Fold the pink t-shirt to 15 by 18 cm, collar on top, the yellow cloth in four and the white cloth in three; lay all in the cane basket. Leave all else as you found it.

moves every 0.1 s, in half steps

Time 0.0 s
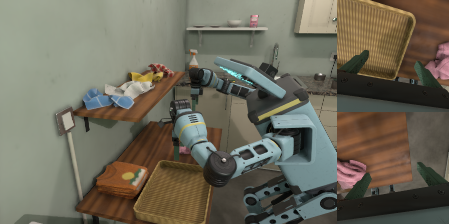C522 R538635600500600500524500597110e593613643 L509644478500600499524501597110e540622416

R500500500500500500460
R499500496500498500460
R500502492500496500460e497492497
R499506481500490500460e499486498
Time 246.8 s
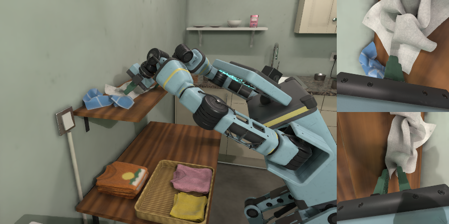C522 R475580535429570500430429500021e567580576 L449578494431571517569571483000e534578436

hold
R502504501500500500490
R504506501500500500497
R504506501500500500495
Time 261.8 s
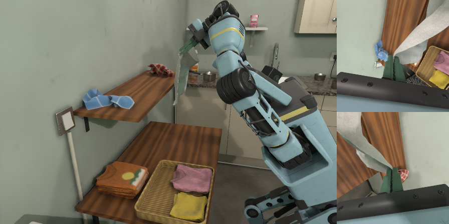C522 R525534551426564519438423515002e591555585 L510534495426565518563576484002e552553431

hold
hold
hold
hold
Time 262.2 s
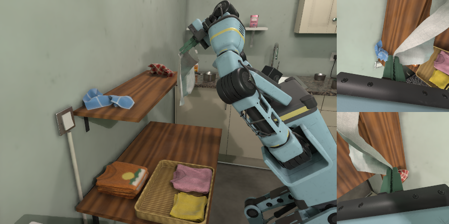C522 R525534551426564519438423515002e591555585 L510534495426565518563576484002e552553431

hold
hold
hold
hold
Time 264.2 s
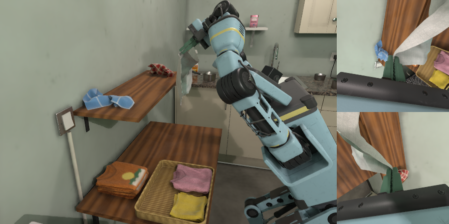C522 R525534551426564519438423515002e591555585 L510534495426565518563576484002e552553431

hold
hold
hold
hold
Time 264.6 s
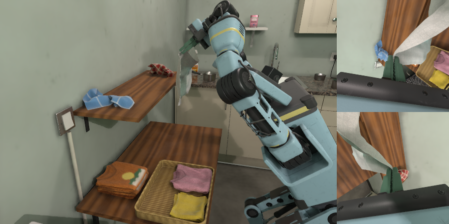C522 R525534551426564519438423515002e591555585 L510534495426565518563576484002e552553431

hold
hold
hold
hold
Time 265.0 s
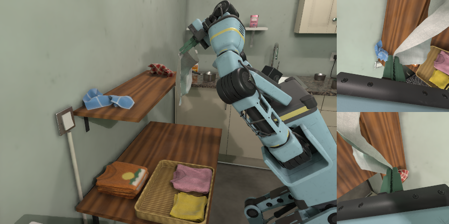C522 R525534551426564519438423515002e591555585 L510534495426565518563576484002e552553431

hold
hold
hold
R498504501 L499504502
R496512505499502498500 L497512503499500498500
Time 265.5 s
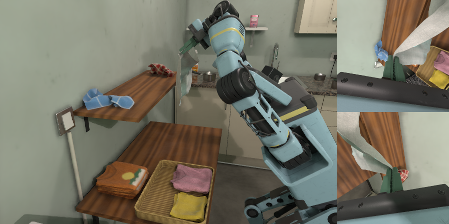C522 R525534551426564519438423515002e591555586 L510534495426565518563576484002e552554431

R495524511497502495500 L494522507499500496500
R492534514498500493500 L491534510500500494500
R490542520498500491500e495520524 L488542511498502491500
R489548522497500489500e496522528 L488546511497502489500
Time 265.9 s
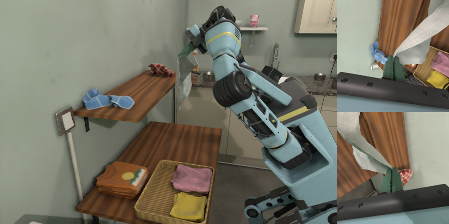C522 R523541554429568518434427517002e589559589 L508541497429568518566573483002e549557431

R490550520497500489500 L490548512497500489500
R492550521496500491500 L492550512498500491500
R494550521496500491500 L492552512498500491500
R494550519496500491500 L492550512499500489500
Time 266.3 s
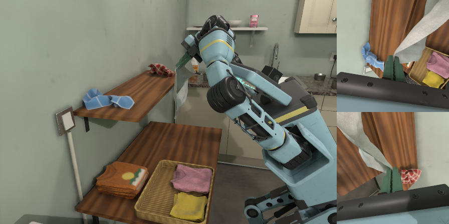C522 R521552558434574516429432519002e588565596 L506552500434574517571568482002e544561432

R497550518498500491500 L494550513498500491500
R497550518500500492500 L496550513498500493500
R496550520 L496550513
R496550520499500496500 L496548513499500496500
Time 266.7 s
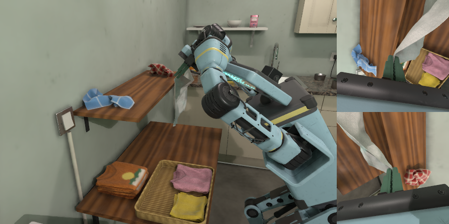C522 R521563562438577516425436519002e587571602 L505563503438577516575564481002e540567432

R496550520 L497548512499500496500
R497550518499500498500e506528529 L497550512
R497552518499500498500e509526528 L496550513499500498500
R499550518499500496500 L498550514499500496500
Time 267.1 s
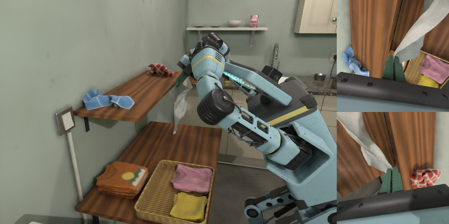C522 R520574566440578515424438519002e588578608 L504574505440578515576562481002e536572432

R499552518499500496500 L500552515
R499552516499500498500 L498550514499500498500
R499552516499500498500 L498552514499500496500e490520499
R501550517499500496500e518518524 L500550513
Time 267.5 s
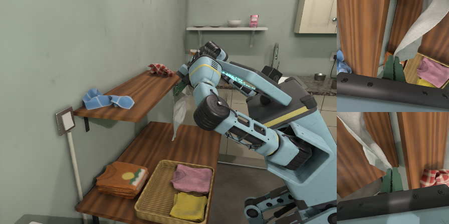C522 R520586570441580515423440520002e589585613 L504585509442580515578560481002e534577433

R502546515e524508524 L501546511
R502538513499500498500e519510520 L502538509499502498500
R502528509 L500528508
R501518504 L500518506
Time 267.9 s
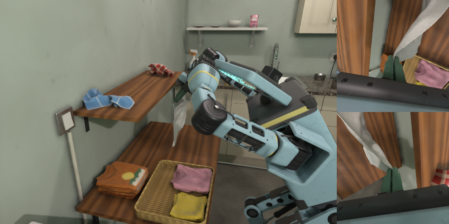C522 R520594573443581514422441520002e593588618 L504594511443581515578559480002e532581433

hold
hold
R500500500
hold
hold
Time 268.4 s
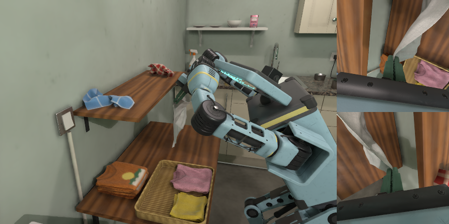C522 R520595573443581514422441520002e593588618 L504595511443581515578559480002e532582433

hold
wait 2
R499502502499502502500 L500504500
R497506503501502504500 L498508501501498504500
R496514507502500507500 L493512502502498509500
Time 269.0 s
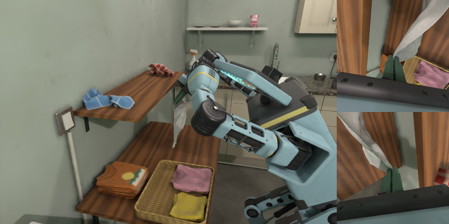C522 R520596573442580515423440521002e594589618 L504595511442580515578560480002e531582433

R493518508503500511500 L491518502503500511500
R491522510504500516500 L489522503504500516500
R488524511505500518500 L489524503505500518500
R488524513505500518500 L486524504505500518500
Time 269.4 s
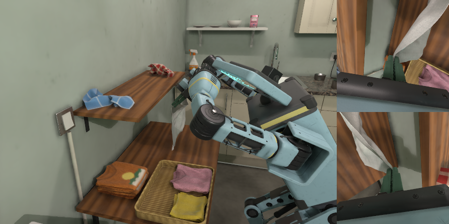C522 R518600576434573517430431518002e596593622 L502600512433572517570569482002e530585430

R486522513503500518500 L484524504503500518500
R486522513503500520500 L484522506503500518500
R484522512505500520500 L484522506505500518500
R484520512505500518500 L484522506505500518500
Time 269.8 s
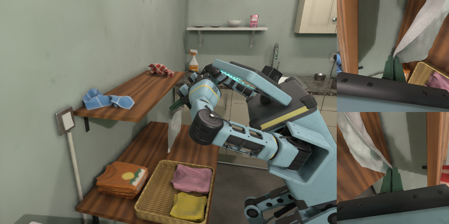C522 R515605579424562520440421516002e600599625 L498605513424562519560578485002e529589429

R484518512505500518500 L482520505505500518500
R482518511505500518500 L482520505503500518500
R482518511505500518500 L481518507503500518500
R480518513503500520500 L477518506505500518500
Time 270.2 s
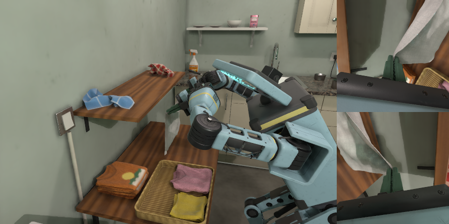C522 R511609581417550522451414512002e602604627 L494609514416551521549586487002e528593428

R478518512503500520500 L477518506505500518500
R478516512505500518500 L477516506505500520500
R478516512505500518500e508516507 L477514508505500520500e498510501
R478512510503500518500 L479514506504500516500
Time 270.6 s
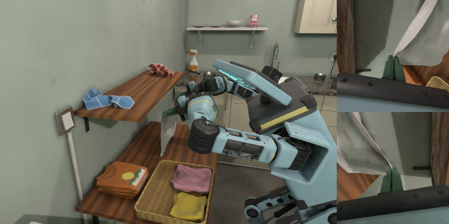C522 R506613584410538524464407509002e604609629 L489613516410537522536593491002e527596428

R481510509502500515500 L482510505502500513500
R488508507501500511500 L486508504504500509500
R493506504502500507500 L491506504502500507500
hold
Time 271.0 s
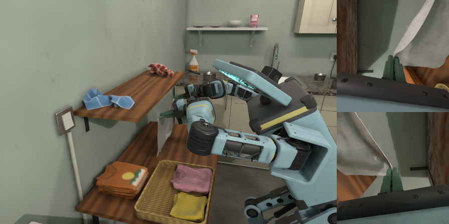C522 R503615585408529524471404508002e604611629 L486615517407530523529595493002e526598428

hold
hold
hold
hold
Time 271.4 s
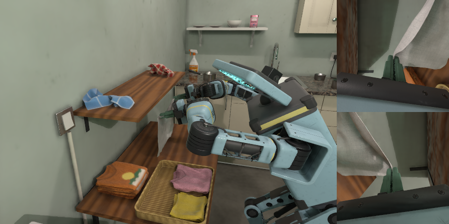C522 R503615585407529524472404507002e604612629 L486615517407530523529596493002e526598428

hold
hold
hold
hold
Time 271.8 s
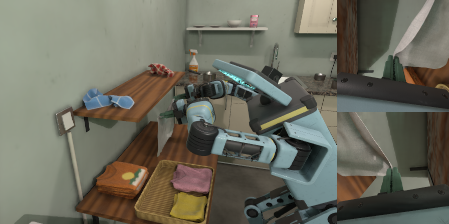C522 R503615585407529524472404507002e604612629 L486615517407530523529596493002e526598428

hold
hold
hold
hold
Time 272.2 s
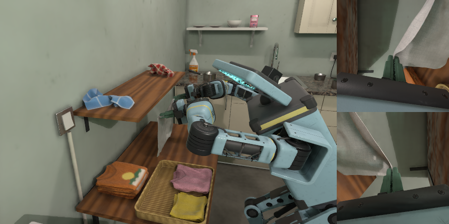C522 R503615585407529524472404507002e604612629 L486615517407530523529596493002e526598428

hold
hold
hold
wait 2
R502504499501500498500 L502504499499500498500
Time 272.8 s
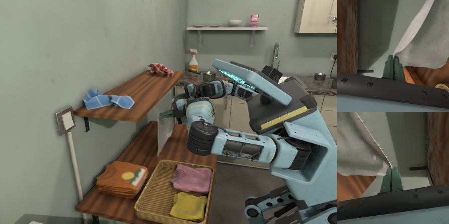C522 R503615585407529524472404507002e604612629 L486615517407530523529596493002e526598428

R505512497499500496500 L505510497499500496500
R512520495496500491500 L510520493498500491500
R518528495496500486500 L517528490498500487500
R525530493497498482500 L524530488495502482500
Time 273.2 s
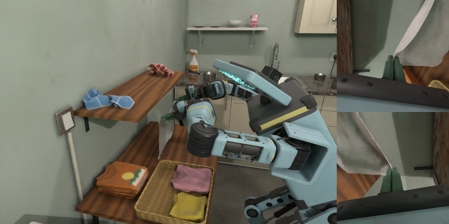C522 R506619584410536523466407509002e605612630 L488619515409536523535593492002e526600427

R532530491496498478500 L531528486494502479500
R537524488494500477500 L536524485494500477500
R539522486495500476500 L540520485494498477500
R541520487497500476500 L540520485494500477500e502494499
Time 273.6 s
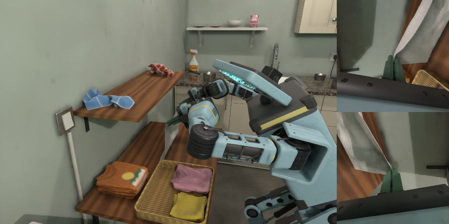C522 R513625582417551521450414512002e606611630 L496624512417551521549586487002e526600425

R541520489496500478500 L539520486494500477500e501496496
R541524489494500477500 L539524486496500478500e501498496
R539528488494500477500 L539528486496500478500e501504498
R539530488496500478500 L539530488494500477500
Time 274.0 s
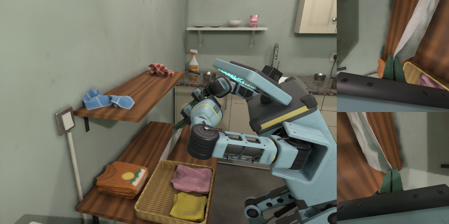C522 R522630579426565519437424516002e607609630 L505629509426565519563576484002e526600424

R539532488496500478500 L539532488494500477500
R538532490494500477500 L539532488494500479500
R536534492494500477500e504494501 L537534488494500479500
R534534491495500480500 L534534489495498480500
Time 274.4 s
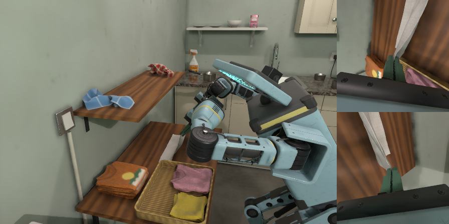C522 R531637577438577516426436519002e608609631 L513636506437576516574565481002e526603424

R534534491495500480500 L534534491495498480500
R536536492495500480500 L534534491495500480500
R534536491495500480500 L534536491495500480500
R534536491495500480500 L534536491495500480500
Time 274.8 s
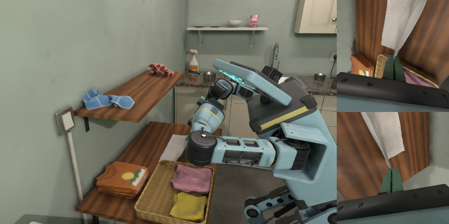C522 R538645575450585513417448521002e608610631 L520644504449585513583552479002e525607425

R532536491495500480500 L533536493495500480500
R531536492497500480500 L531536492495500480500
R531538492497500480500 L531536492495500482500
R533538493495500482500 L532538491495500482500
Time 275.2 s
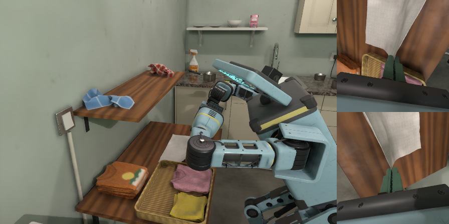C522 R545653573463592510410461522002e608612631 L527652503462592510589539478002e525612425

R531536492496500484500 L532536491496500484500
R531534492496500484500 L531536492496500484500
R531536492496500484500 L531536492496500484500e500516500
R529536494496500486500 L531536492496500484500
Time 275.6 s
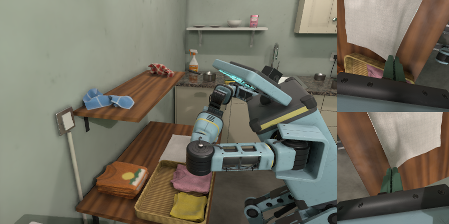C522 R552661571474596507407473523002e608615631 L534660501473596506593527477002e525617425

R529536494496500486500 L529536494496500486500
R529536494498500487500e504506501 L527538493496500486500
R527538493498500487500 L527538493498500487500
R523534494497500489500 L523534494499500489500
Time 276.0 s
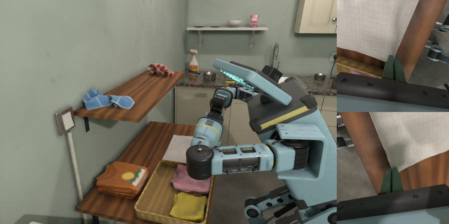C522 R558669569483598505404483524002e609617632 L540668499483599504596517476002e525621425

R518530497498500491500 L520530495498500491500
R513522498498500493500 L513520498498500493500
R507512498 L507512498
L502506499
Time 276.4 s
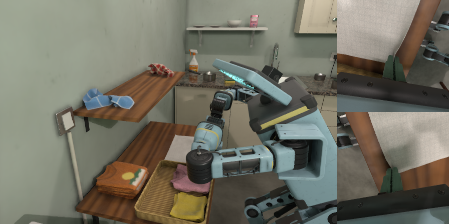C522 R561674569488599503404488524002e610620632 L543673498488599503596512476002e525625424

R502502501
hold
R500500500
R500500500500500500515 L500502500500500500514
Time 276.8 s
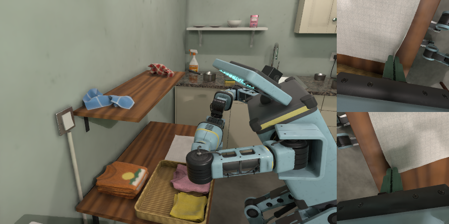C522 R562674569488599503404488524002e610620632 L544673498488599503596512476002e525625424

R500500500500500500510 L500502500500500500510
hold
hold
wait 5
R502500499501500498500 L504500499501500498500
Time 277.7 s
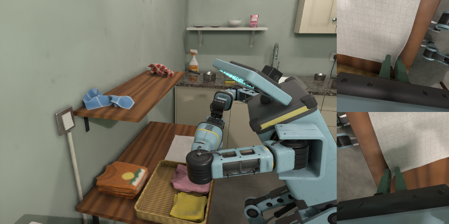C522 R562674569488599503404488524012e610620632 L544673498488599503596512476012e525625424

R505502497499502496500 L507500498499500496500
R509502498498502493500 L509502496498500493500
R513502498498500491500 L511502497498500491500
R513500498498500491500 L513502498498500491500
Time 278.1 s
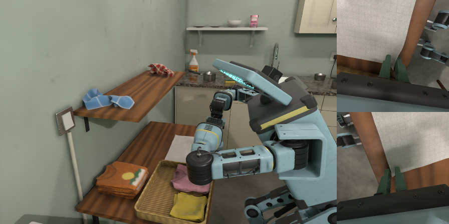C522 R564674568493600502403493525012e609620631 L546674498493600502597507476012e526626424

R512500495498500491500 L513500498498500491500
R511496497498500491500 L511496497496500491500
R511492499498500491500 L509492498498500491500
R506484500 L506484500
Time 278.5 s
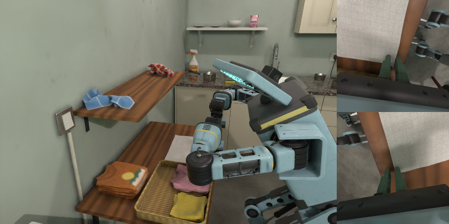C522 R566674568500600501403499525012e609620631 L548673497499600500597501475012e526626424

R502476499 L502476499499500498500
R500470500 L498470499
R498472501 L498470501
R498482499 L498482501
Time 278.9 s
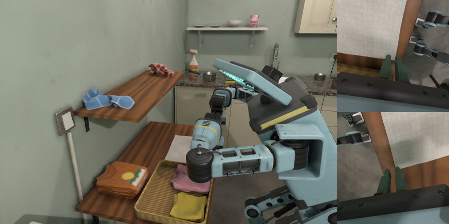C522 R566668568500600500403500525012e609617631 L548667497500600500597499475012e525623425

hold
L500500500
hold
R500500500500500500524 L500500500500502500524
R499498498500502500500 L496498501500504500500
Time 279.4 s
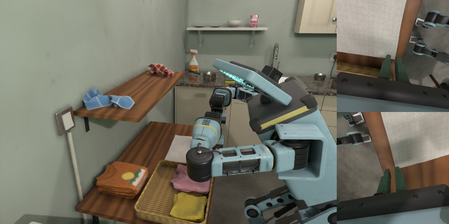C522 R566667567500600500403500525017e608617631 L548666497501600500597499475015e525623425

R496496493500506500500 L491496504499506502500
R492494485500514500500 L483492508499512502500
R491490481500520500500 L476490512499518502500
R488488476500524500500e469488485 L467488513499524502500
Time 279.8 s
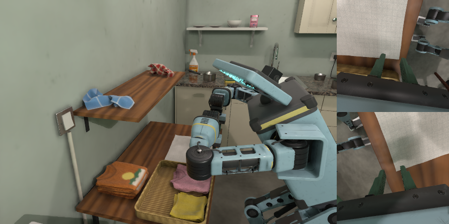C522 R565665565500600500406500534036e605617630 L545665499499600499594500466036e525622426

R487488471500526500500 L464486517498528501500
R488488469498528499500 L464486517498528501500
R488490469498530499500 L463488519499528502500
R486492469500530500500 L465490519499528504500
